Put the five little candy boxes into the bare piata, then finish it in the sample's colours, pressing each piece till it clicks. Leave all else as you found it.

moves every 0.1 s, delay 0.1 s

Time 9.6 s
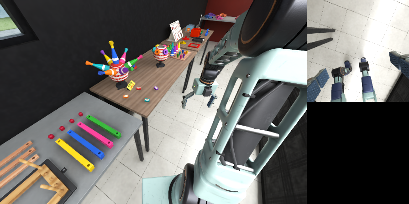C545 R562624359500600499600500508138e541507289

hold
R500495500
R500486500
R500475500
R500466500
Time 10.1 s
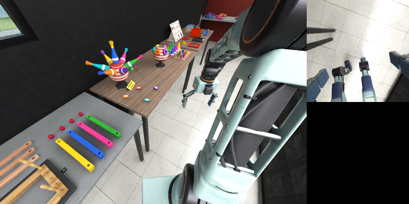C545 R562618359500600500600500508138e540506286

R500463500
R500463500
R500468500
R500478500
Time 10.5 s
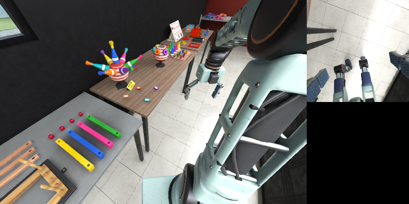C545 R562602359500600500600500508138e538505280

R500488501
R500495500
hold
hold
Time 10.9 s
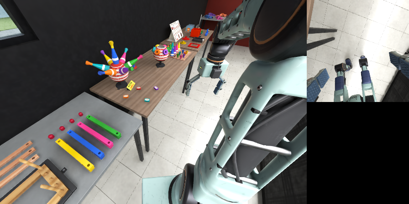C545 R562599359500600499600500508138e538504279

hold
B501499501
B502498502
B504496504
B506493506
B509491508
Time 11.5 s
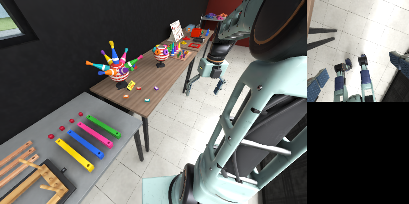C545 R562599359500600499600500508138e538504280

B511489509
B513487511
B514484514
B516482516
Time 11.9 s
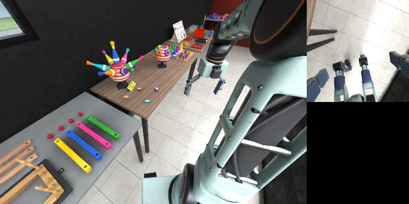C545 R562599359500600499600500508138e538504280

B519481517
B521479519
B522478520
B524475522
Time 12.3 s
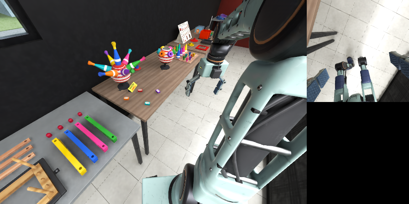C545 R562599359500600499600500508138e539504281

B525474523
B527473525
B529471526
B530469528
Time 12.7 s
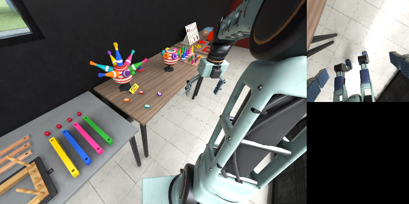C545 R562599359500600499600500508138e538504279

B532467529
B533467529
B534467530
B535466532
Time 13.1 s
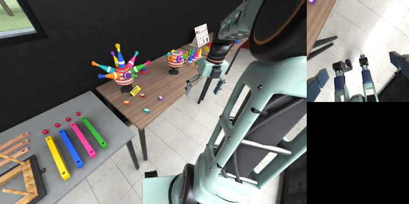C545 R562599359500600499600500508138e539504281

B535464533
B536463534
B537463533
B538463534
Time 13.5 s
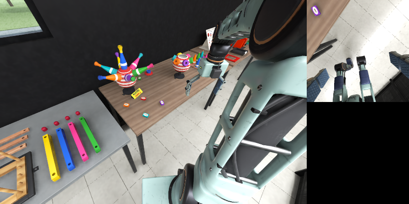C545 R562599359500600499600500508138e539504282

B538462534
B538461535
B539461535
B539462535
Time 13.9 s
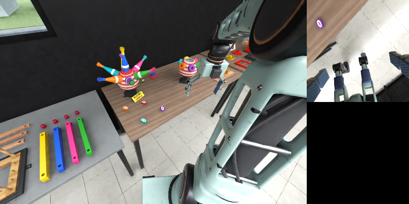C545 R562599359500600499600500508138e537504279

B538462535
B538462535
B538462535
B537462534
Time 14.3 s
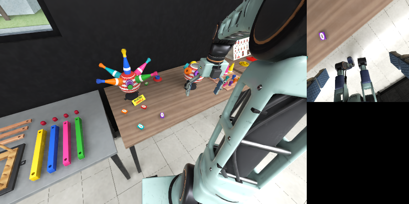C545 R562599359500600499600500508138e539504281

B538462534
B536464532
B536465532
B535465532
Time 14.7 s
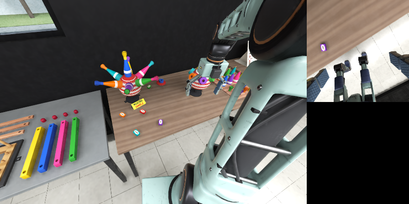C545 R562599359500600499600500508138e539504282

B533466530
B532467529
B531469529
B530470527
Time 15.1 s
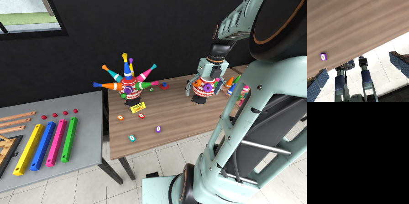C545 R562599359500600499600500508138e537504279

B528471526
B527472525
B526474523
B523477521
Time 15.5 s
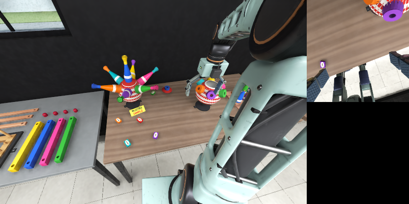C545 R562599359500600499600500508138e538504281

B522478520
B519480518
B518481516
B516483515
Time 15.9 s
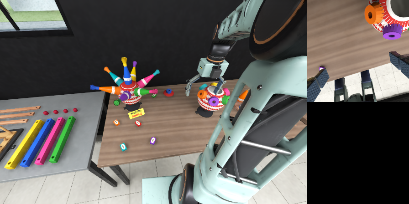C545 R562599359500600499600500508138e538504280

B514485513
B512488511
B510490509
B508492507
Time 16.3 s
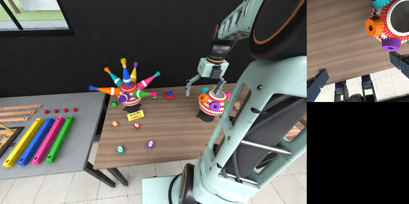C545 R562599359500600499600500508138e537504279

B506494506
B503496504
hold
hold
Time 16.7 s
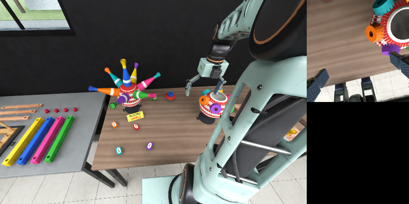C545 R562599359500600499600500508138e538504279

hold
hold
hold
R490496502500499500500
R479492504500498500460
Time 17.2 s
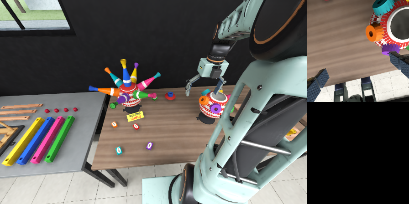C545 R560598359500600499600500508138e537504279

R467488506500497500460
R457485506500496500460
R452485505500495500460
R451485504500495500460
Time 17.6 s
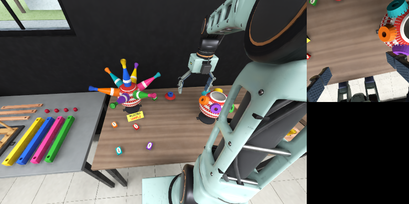C545 R543592362501600500599499514108e534504277

R450485502500495501460
R450485500500495501460
R450485500500495501471
R450485501500495501500
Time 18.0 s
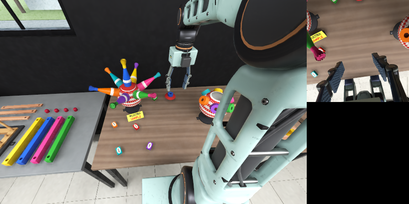C545 R524587362501600500598500520057e531504277

R449486502500495501500
R449487500500495501500
R449492496500494501500
R451499489500495500500
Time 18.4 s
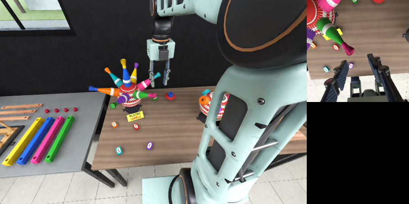C545 R502581363500600500596500528050e528504280

R454507481500495500500
R459513475500495501500
R462518470500495501500
R466521467500495501500
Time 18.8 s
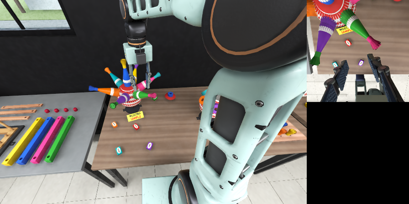C545 R480586352501600500593499536050e525504278

R469524465500495501500
R471524465500495501500
R472525465500495501500
R473526465500495500500
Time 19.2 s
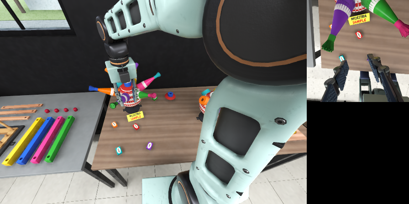C545 R467597337500600500590500543050e523503274

R473527465499495500500
R473528465499495501500
R475528468500496501500
R477527471500496501500
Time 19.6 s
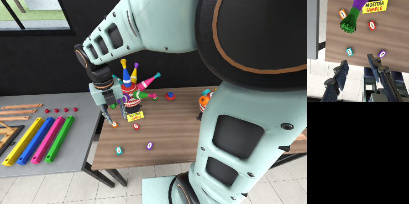C545 R457607323500600500587500549050e520504275

R482522480
R487516487499498500500
R493507495
R498502499
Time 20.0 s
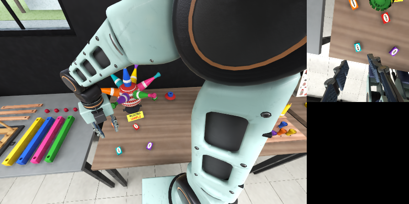C545 R450616316501600500585499553050e517505278

R500500500500500501500
hold
R500501501
R497508502
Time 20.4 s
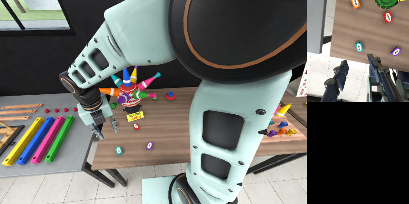C545 R449616316500600500585500553050e517505278

R494516503500500500497
R491527504500501500500
R490535504
R496541500500501500500
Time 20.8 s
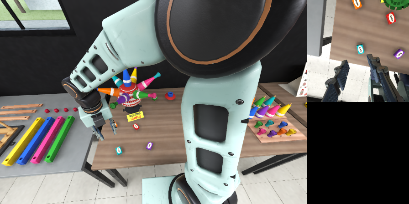C545 R446628317500600500586500552047e511509286

R504540494
R513536492500501500500
R516531494
R511525496500501501500e497505509
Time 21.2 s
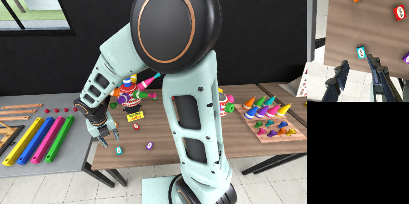C545 R450644315501600499586500551047e507512292

R504518499501501501500e496505509
R502510500
hold
hold
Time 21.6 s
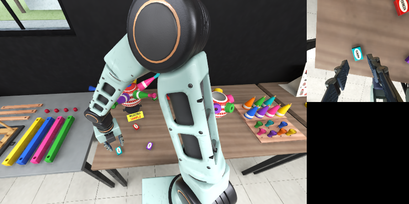C545 R451649315500600500587500550047e505513294

hold
R499509500
R499519500
R499526500
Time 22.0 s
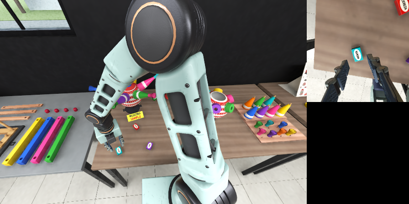C545 R451654315500600500587500550047e503515296

R500526500
R500523500
R500518501500500500477
R500510500
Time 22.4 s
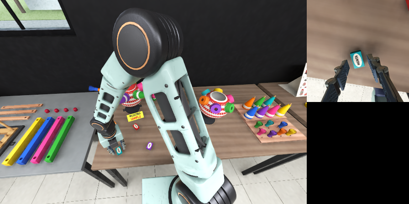C545 R451663315500600500587500550047e497520301

R500505500
hold
hold
hold
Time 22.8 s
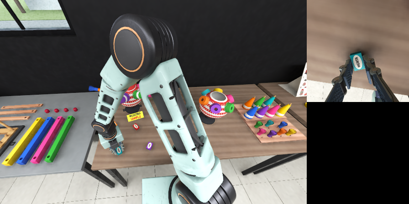C545 R451664315500600500587500550027e496520301

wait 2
R501489500
R504478502
R519473507
R535475513
